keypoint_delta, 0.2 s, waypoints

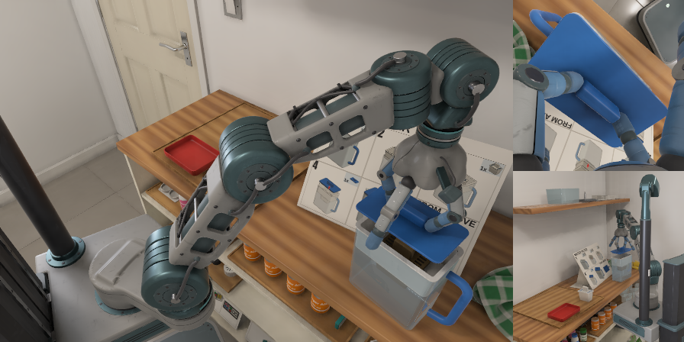R 249 488 447, 0 100 0, -63 0 78, 54, tips 0 -36 157, 110 0 149, 0 37 157, -110 0 149. Base. Camera 749, -3 65 76, 100 5 0

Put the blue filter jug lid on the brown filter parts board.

R473469526491500509508500489t500514495i493500504m500477491r507500504 B500500500
